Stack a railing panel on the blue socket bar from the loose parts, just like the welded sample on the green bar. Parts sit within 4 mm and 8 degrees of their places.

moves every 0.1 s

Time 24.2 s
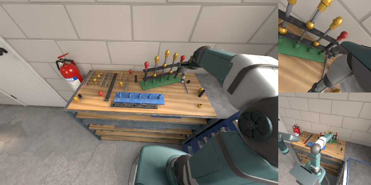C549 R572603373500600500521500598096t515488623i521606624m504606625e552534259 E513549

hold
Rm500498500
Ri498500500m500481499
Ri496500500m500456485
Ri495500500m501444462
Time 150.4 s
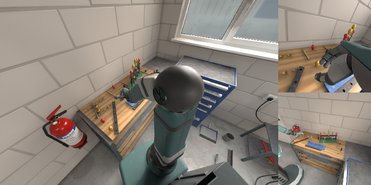C545 R463642371456589510495486599025t516527624i524566625m507567626e521536285 E475545

R467510462495483491500
R469511461495483491500
R471512459495483491500
R472514457495483491500
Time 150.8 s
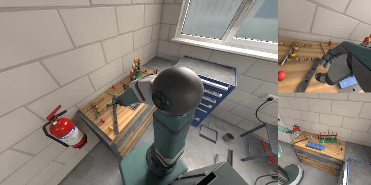C545 R453646357466594497473493596025t516527624i524566625m507567626e520536284 E475545

R474515456495483491500
R475516455495483491500
R477517454495483491500
R479518453495483491500
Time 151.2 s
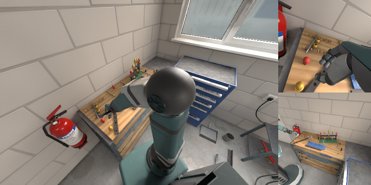C545 R444653337483597483448506586025t516527624i524566625m507567626e516537284 E475545

R480518452495483491500
R482519450495483491500
R483520450496483491500
R486520453497484492500
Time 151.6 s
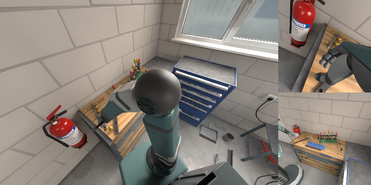C545 R438661318501597476431518570025t516527624i524566625m507567626e509538284 E475545

R488517457497486493500
R490513466497489494500
R493509476498493496500
R495505486
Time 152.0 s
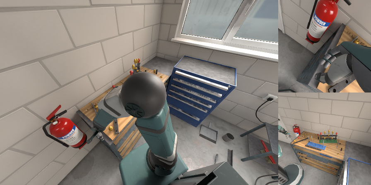C545 R436667305514596474423527558025t516527624i524566625m507567626e503539284 E475545

R498502493
R499500497500499500500
hold
hold
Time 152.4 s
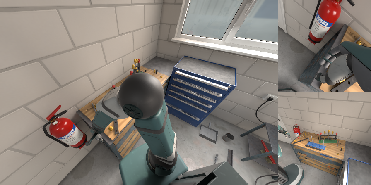C545 R435668303514596474422527557025t516527624i524566625m507567626e502540284 E475545

hold
B500500495
B500500487
B500500477
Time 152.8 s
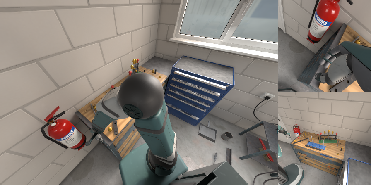C545 R435668303514596474422527557025t516527624i524566625m507567626e502540284 E475545

B500500467
R501500501 B500500458
B500500450
B500500443
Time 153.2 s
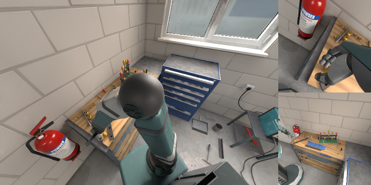C545 R435668303514596474422527557025t516527624i524566625m507567626e502540283 E475545

B500500436
B500500430
R500500501 B500500424
R500500501500501500500 B500500421
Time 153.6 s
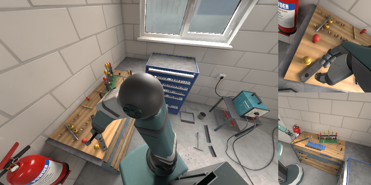C545 R435668303514596474422527557025t516527624i524566625m507567626e502540284 E475545

B500500418
B500500416
B500500416
B500500416
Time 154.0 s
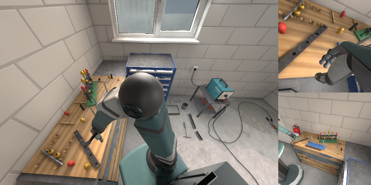C545 R435668303514596474423527557025t516527624i524566625m507567626e501540283 E475545

B500500418
B500500420
B500500425
B500500430
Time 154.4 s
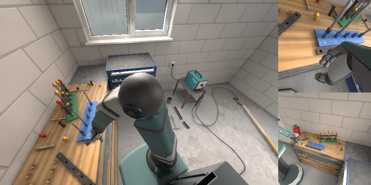C545 R435668303514596474423527557025t516527624i524566625m507567626e502540283 E475545

B500500435
B500500442
B500500450
B500500459
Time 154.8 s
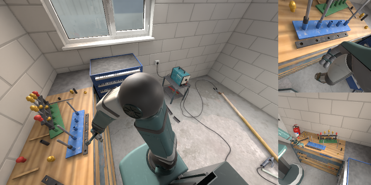C545 R435668303514596474423527557025t516527624i524566625m507567626e502540283 E475545

R500500499 B500500467
B500500476
B500500486
R500500500500499500500 B501500495
